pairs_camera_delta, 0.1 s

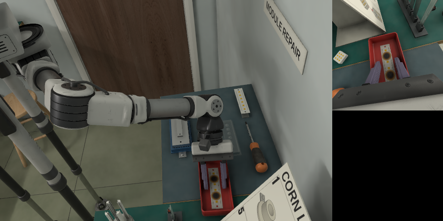R 138 209 818, 10 99 8, -99 9 12, 39. Camera 759, -16 -70 -70

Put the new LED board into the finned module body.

position x=+0 y=-2 z=-2 grip=+5
